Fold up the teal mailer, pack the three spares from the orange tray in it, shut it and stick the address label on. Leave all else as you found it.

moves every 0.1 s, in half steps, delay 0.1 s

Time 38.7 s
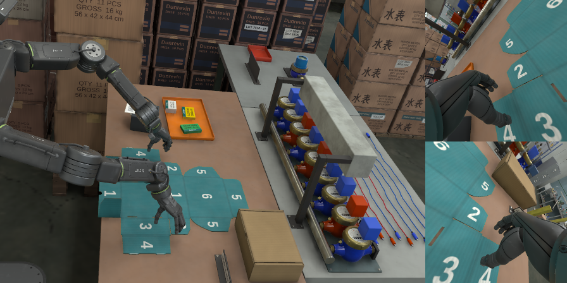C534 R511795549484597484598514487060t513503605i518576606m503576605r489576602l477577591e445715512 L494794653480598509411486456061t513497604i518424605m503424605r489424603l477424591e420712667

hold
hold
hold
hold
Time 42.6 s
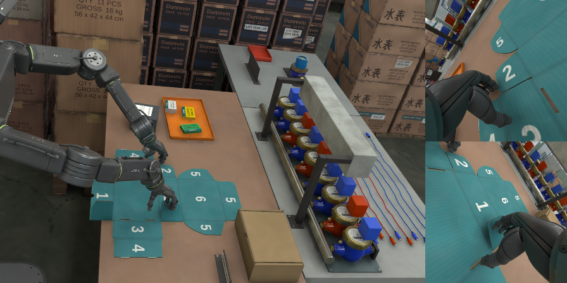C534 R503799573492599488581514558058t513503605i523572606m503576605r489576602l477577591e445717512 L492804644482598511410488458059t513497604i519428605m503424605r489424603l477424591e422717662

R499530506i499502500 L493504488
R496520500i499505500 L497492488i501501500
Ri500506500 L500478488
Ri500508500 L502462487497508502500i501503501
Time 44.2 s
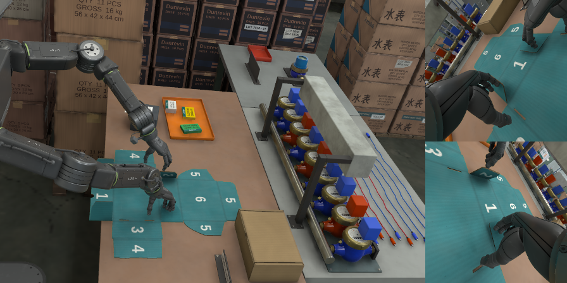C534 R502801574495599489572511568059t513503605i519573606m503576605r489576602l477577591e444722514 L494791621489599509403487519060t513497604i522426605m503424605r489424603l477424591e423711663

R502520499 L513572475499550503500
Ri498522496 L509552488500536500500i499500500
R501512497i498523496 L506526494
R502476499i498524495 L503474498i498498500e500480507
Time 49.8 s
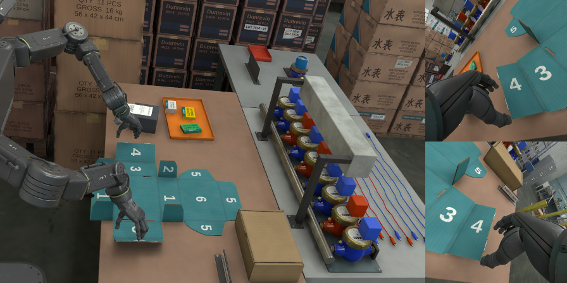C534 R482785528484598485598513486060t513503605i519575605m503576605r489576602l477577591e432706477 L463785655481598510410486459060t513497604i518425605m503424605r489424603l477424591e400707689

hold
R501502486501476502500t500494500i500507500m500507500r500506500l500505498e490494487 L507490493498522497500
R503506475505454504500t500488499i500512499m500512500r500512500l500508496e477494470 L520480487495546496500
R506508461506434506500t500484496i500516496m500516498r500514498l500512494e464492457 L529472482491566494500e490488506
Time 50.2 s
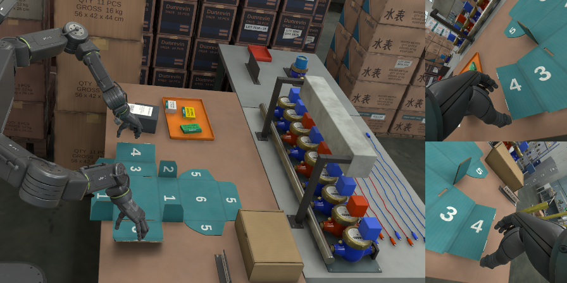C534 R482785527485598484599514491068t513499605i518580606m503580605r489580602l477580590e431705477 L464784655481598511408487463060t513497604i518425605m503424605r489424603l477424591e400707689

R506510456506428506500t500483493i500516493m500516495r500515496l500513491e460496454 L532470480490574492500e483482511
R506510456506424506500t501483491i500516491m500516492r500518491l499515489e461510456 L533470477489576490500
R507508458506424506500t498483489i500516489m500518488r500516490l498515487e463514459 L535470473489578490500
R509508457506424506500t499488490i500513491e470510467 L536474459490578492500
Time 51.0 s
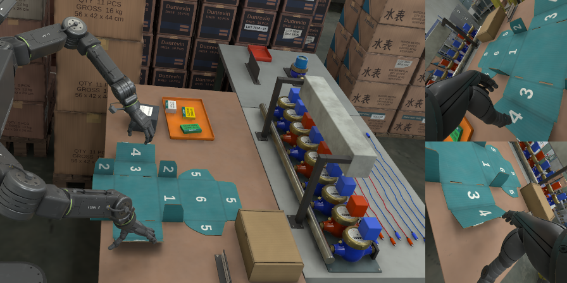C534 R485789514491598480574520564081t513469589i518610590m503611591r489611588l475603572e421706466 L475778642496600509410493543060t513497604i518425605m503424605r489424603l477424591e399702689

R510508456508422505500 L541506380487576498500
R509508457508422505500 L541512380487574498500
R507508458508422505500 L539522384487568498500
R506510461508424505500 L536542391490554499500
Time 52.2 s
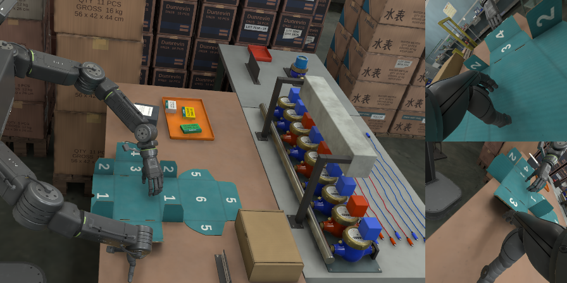C534 R488804507501599483494517598081t513469589i518610589m503611591r489611588l474605571e428721475 L490803601499600500453500588060t513497604i518425605m503424605r489424603l477424591e422728657

R486512561503500501500 L496522498
R488510568 Lm500499501
R491506562e513500518 Lt501498500i500499500
R495494545504500500500e511494510 Lm500498501
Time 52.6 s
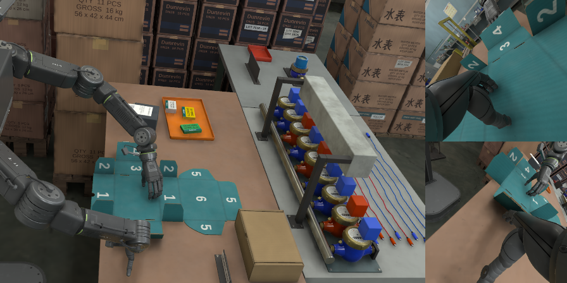C534 R486805515501599484494516599081t513469589i518610589m503611591r489611588l474605571e429723477 L491805600500600500452501588061t512499604i517426605m503425604r489424603l477424591e422731654

R497482530 Li500498501
R498464523510500501500 Lt501497501i500497501m500498502
R498448523514500501500 Lt501496501
R495434534517500501500
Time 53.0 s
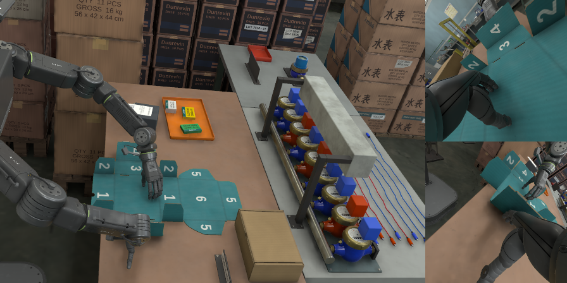C534 R485803520501599487494513599081t513469589i518610589m503609592r489611588l474605571e430721478 L491805600501600499452501588061t512499604i517426606m503425605r489424603l477424591e422732654

R493426546519500500500 Lt502496501i500496500m500498501
R490424567517500501500m500502498
R486428588515500502500m500503498e507472503 Lt502495500i500495499
R485438608e519472519
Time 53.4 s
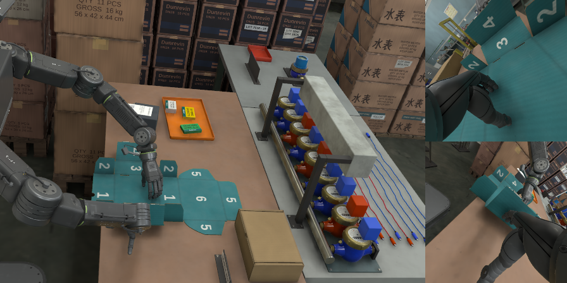C534 R484792528501600497494504600081t513469589i518608591m503610591r489611588l474605571e429718475 L491805600501600499452501588061t512498605i517426606m503425605r489424603l477424591e422732654

R483450621e527474533
R481472629i500503499e533484546 Lt502494501i501500500
R482492626i500501499e536492555 Li500502500m500497502
R485502594 Lt502493501i500503500
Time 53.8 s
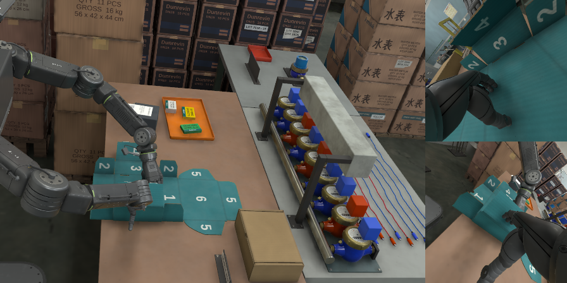C534 R482784546500600500495500600081t513469589i518611589m503610591r489611588l474605570e432714479 L491805600501600499452501588063t512499604i518422605m503425605r489424603l477424591e422732654

R490504556i500499500
Lt502493500
hold
Lt502493500
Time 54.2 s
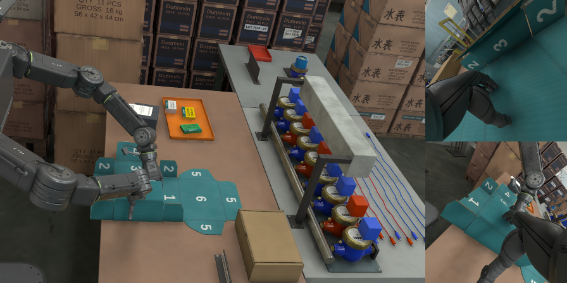C534 R480785556500600500495500600081t513469589i518610589m503611590r489611588l474605570e436714484 L491805600501600500452501588062t512498604i518424605m504424605r489424603l477424591e422731654

Lt502492501
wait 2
R503502501m501500500
R506504501 Lt503492500
Lt503491500
Rm500499501
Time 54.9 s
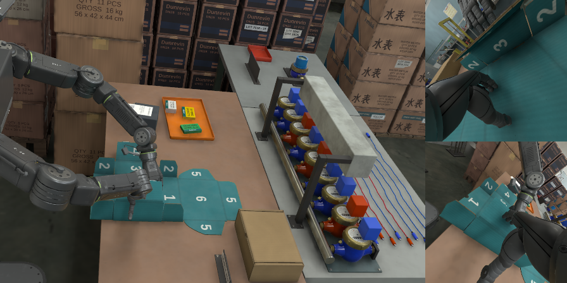C534 R480785556500600500494500600081t513469589i518610589m504611590r489611588l474605570e436714485 L491805600501600500452501588061t512498604i518424605m504424605r489424603l477424591e422731654

R503502501500500500500m499499501 Lm499498502
hold
hold
R506488456m499499501 Lt503491501
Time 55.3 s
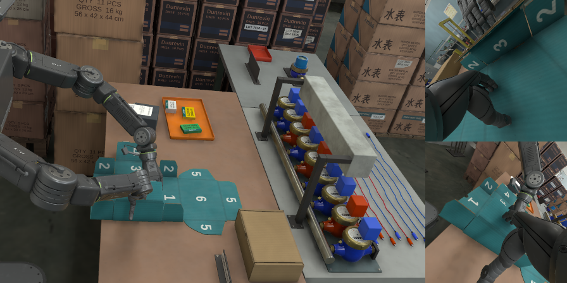C534 R481785556500600500494500600081t513469589i518610589m504611591r489611588l474605570e436714485 L491805600501600499453501588061t512498604i518424605m503424605r489424603l477424591e422732654

R512474413m498499501
R514464374e455484431 Lm499498502
R512466359e450482430
R503472357500502500500e445484430 Lt503490500
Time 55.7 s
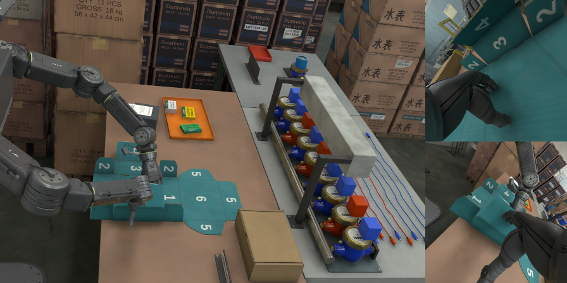C534 R482781543500600500494500600081t513469589i518610589m502610591r489611588l474605570e432713479 L491805600501600499453501588061t512498605i518424605m503424605r489424603l477424591e422732654

R492478362500504500500e442488432
R469490381498510501500m501500499
R441502405498516501500
R409518436498526501500
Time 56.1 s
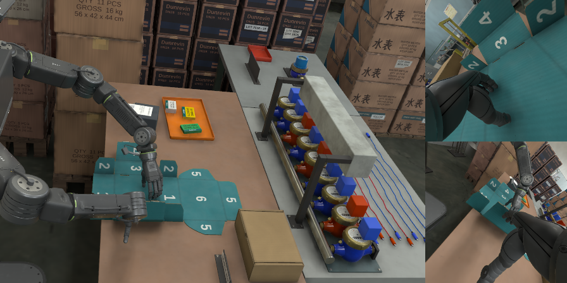C534 R480778522501600501497499600081t513469589i518610589m503610591r489611588l474605570e423711468 L491805600501600499453501588058t513495604i518424605m503425605r489424603l477424591e422732654

R383528462498534501500m500501500 Lt503494501
R365534482498540501500
R358536494501542502500 Lt502497501
R359540507501544502500
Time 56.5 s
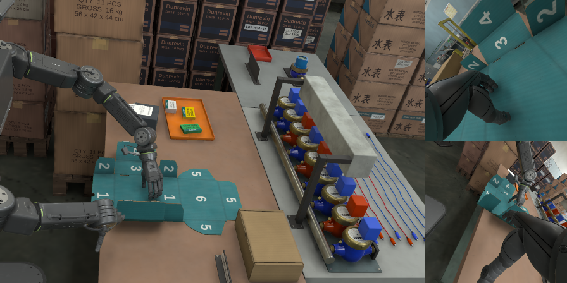C534 R462783515501600499515501599081t513469589i518610589m503611591r489611588l474605570e407711456 L491805600501600500452501588055t513492605i518424605m503425606r489424603l477424591e422731654

R364542523503542501500 Lt502499500
R373548545501542502500 Lt502500500m500496501
R383552565501540502500 Lt501501500
R391554582503538501500 Lt501502500m500495501
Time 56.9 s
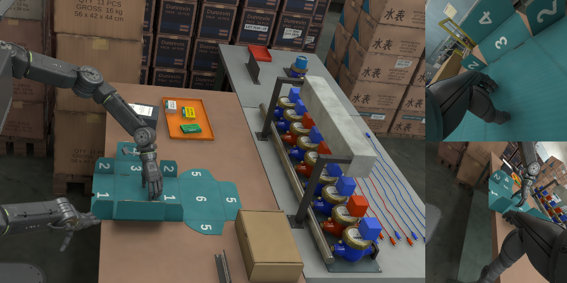C534 R441790518500600499538501593081t513469589i518610589m503611591r489611588l474605570e392711449 L491805600501600500452501588055t513492605i518424605m503425606r489424603l477424591e422732654

R399556591503536501500 Lt501503500
R408558599504534500500 Lt501504500
R422558607503534498500 Lt501505500
R445562616505532497500 Lt501506500
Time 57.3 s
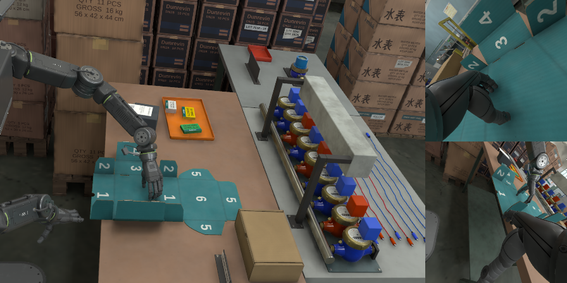C534 R425800531499600498555502584081t513469589i518610589m503611591r489611588l474605570e394716450 L491805600501600500452501588055t513493605i518424605m503425605r489424603l477424591e422732654

R467564626505530497500 Lm500494501
R485568632505526497500e586630605 Lt500507500
R497570636503524498500e578628619 Lt500508499
R510566635502520499500e569614627 Lt500509499m500493501
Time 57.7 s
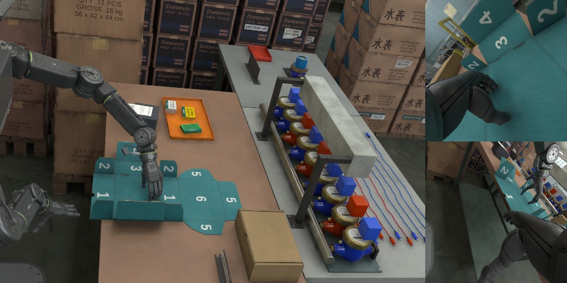C534 R420810550500600500567500574081t513469589i518610589m503611591r489611588l474605570e408733462 L491805600501600500452500588056t513493605i518424605m503426605r489424603l477424591e422731654

R526558630502516499500e556594625
R543540600 Lt500509499m500492501
R553520563499506498500 Lt500510499
R548492532 Lt499510499m500492501
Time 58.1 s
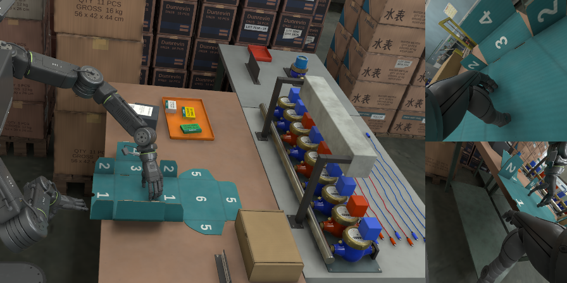C534 R424819569500600500573500569081t513469589i518610589m503611591r489611588l474605570e418749480 L491805600501600499452501588058t514495604i518424605m504425605r489424603l477424591e422732654

R536466513 Lt499509500m500492501
R529446505 Lt499507500
R531432504 Lt499505500m500492502
R541426505r499501498e529454494 Lt500502500
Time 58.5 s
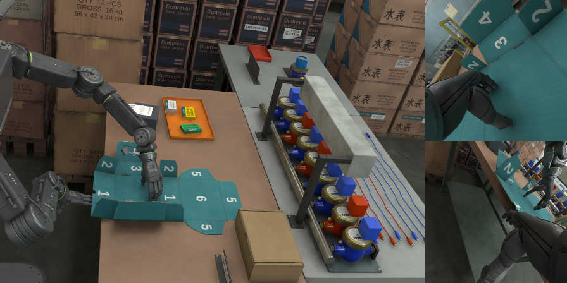C534 R429814571500600500573500568081t513469589i518610589m503611591r491610589l475604571e421748484 L491805600501600499452501588066t513502604i518424605m503424605r489424603l477424591e422732654

R552426508e534448498 Lt500501500
R562436509r498503497 Lt500499500
R567450510l499502497 Lt500498500
R565466509l499502497 Lt500497500m501495502
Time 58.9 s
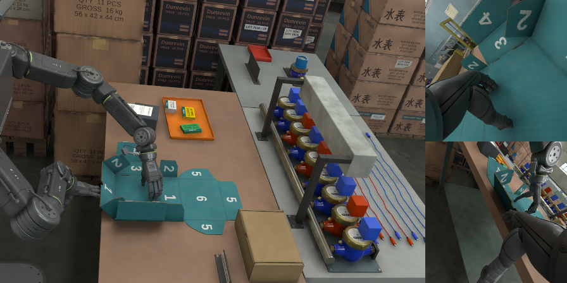C534 R436804572501600500573499568081t513469589i518610589m503611591r489611588l475603572e425742483 L491805600501600499452502588066t512502604i518424605m503423605r489424603l477424591e422732654

R559478508l498504494 Lt500496500
R544488506r501499501l498505493 Lt500496501
Rl498506492 Lt500495501
R514496501l498506491 Lt500494501m502497502
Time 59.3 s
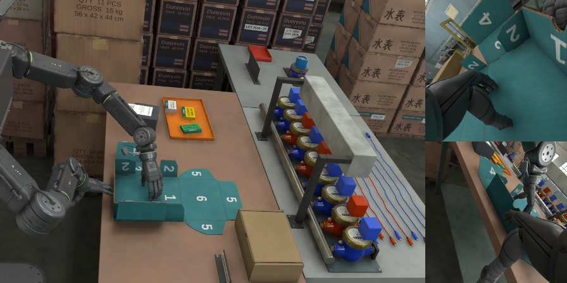C534 R444801573500600500573500568081t513469589i518610589m503611591r489611587l475602574e428738484 L491805600501600499452502588066t513502604i518424605m503422605r489424603l477424591e422732654

Lt500493500
Rl498506492 Lt500492500
Rl498506491 Lm501498502
R502494499t500502502i500498502m500497502r500498502l500500499 Lt500492501
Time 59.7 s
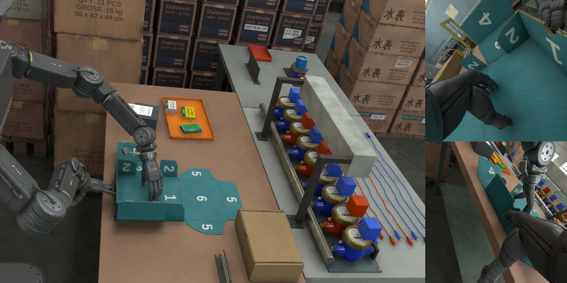C534 R445800573500600500573500568081t513469589i518610589m503611591r490611588l475603572e428737484 L491805601501600499452502588064t513500604i518424605m503422605r489424603l477424591e422732654

R489464497500498500500t500507507i500492507m500492507r500492506l501493507 Lt500492501m502499502
R475430497500496500500t500511509i500489509m500488509r500488509l501489510e508464483 Lt500492501m502500502
R481410500500486500500t500510507i500488509m500488509r500488509l500489509 Lt500491500
R501408506500472500500t500507504i500487508m500487508r500489507l500490507 L494514501m501501501
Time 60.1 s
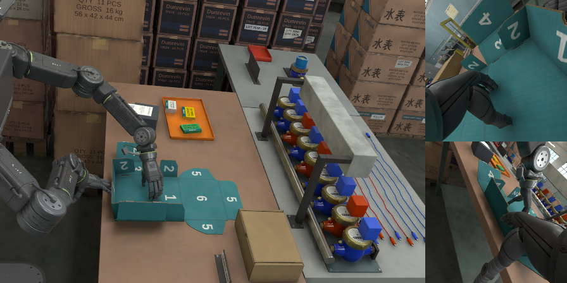C534 R443795573500600500573500569081t513477596i518601597m503602598r490600596l477592583e429736483 L491805601501600499452502588064t513499604i518424605m503422606r489424603l477424591e422732654

R541422517500454500500t500504502i500486507m500487505r499488505l500490505 L496484509t500490500
R577438525498440501500t500504502i500486504m500487503r499489503l500496502 L500444519m501502501e504456526
R602452536500432500500t500506503i500488502m500488501r500490501l500498501 L503408528503504501500t500496501e503436538
R615458542502430499500t500507504m500494501l500498501 L506382536502506499500t500504500e500426542
